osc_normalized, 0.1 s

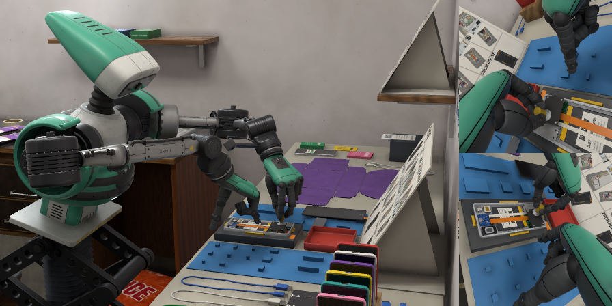R 497 -118 76, -10 0 -99, 71 70 -7, 71, tips 15 -12 123, 15 104 124, 6 43 74, -10 40 66, -21 39 60. L 575 0 66, 5 -1 -100, -70 71 -4, 4, tips 15 -37 125, 24 -56 126, 5 -55 125, -10 -43 56, -22 -42 51. Base. Camera 907 -1483 614, -29 92 -25, 96 29 -2

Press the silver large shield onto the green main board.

[0.000, 0.000, 0.000, 0.000, 0.000, 0.000, -0.47, 0.000, 0.000, 0.000, 0.000, 0.000, 0.000, 0.000, 0.000, 0.000, 0.000, 0.000, 0.000, 0.000, 0.000, 0.000, 0.003, -0.002, -0.002, 0.000, 0.000, 0.000, 1.00, 0.000, 0.000, 0.000, 0.000, 0.000, 0.000, 0.000, 0.000, 0.000, 0.000, 0.000, 0.000, 0.000, 0.000, 0.000, 0.000, 0.000, 0.000]
